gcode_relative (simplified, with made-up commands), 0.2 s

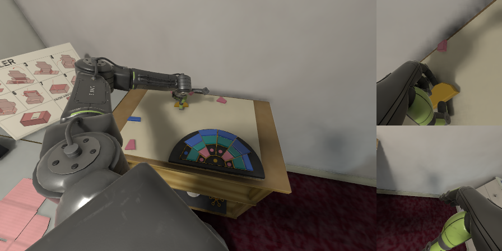R 520 -205 257, 0 0 -100, 100 0 0, 96, tips 15 -12 123, 21 106 124, 4 106 125, -13 107 122, -28 104 102. L 483 508 12, -13 12 -98, -71 -70 0, 19, tips 17 -23 106, 17 -69 107, 6 -44 68, -10 -40 61, -21 -40 55. Base. Head 44 49. Camera 78 56 536, 47 46 -75, 70 -72 0

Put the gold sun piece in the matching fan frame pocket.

T2 G91 G1 X-0.6 Y-0.6 Z9.2 A0.0 B0.0 C0.0 S4.4
T2 M100 (middle) 0.0 -0.1 -1.9
T2 M100 (little) -0.1 -0.1 -1.0
